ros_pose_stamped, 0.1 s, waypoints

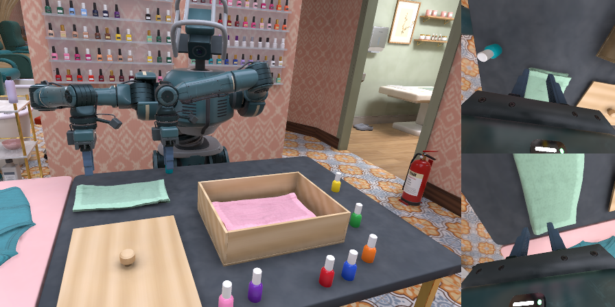R 347 -401 78, 10 0 -100, 100 0 10, 36. L 353 -177 79, 8 1 -100, 100 0 8, 36. Base. Camera 1228 -307 457, -87 33 -36, 33 94 6
right_pose: {position: {x: 0.3472, y: -0.4013, z: 0.0781}, orientation: {x: 0.705, y: 0.707, z: 0.035, w: 0.032}}
right_gripper: {position: 0.0360}
left_pose: {position: {x: 0.3534, y: -0.1769, z: 0.0793}, orientation: {x: 0.707, y: 0.706, z: 0.031, w: 0.027}}
left_gripper: {position: 0.0359}
base: {forward: 0.0000, left: 0.0000, turn_left: 0.000}

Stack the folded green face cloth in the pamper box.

right_pose: {position: {x: 0.3348, y: -0.4290, z: 0.0586}, orientation: {x: 0.706, y: 0.707, z: 0.034, w: 0.033}}
left_pose: {position: {x: 0.3407, y: -0.2041, z: 0.0597}, orientation: {x: 0.707, y: 0.706, z: 0.029, w: 0.032}}
base: {forward: 0.0002, left: -0.0003, turn_left: 0.001}
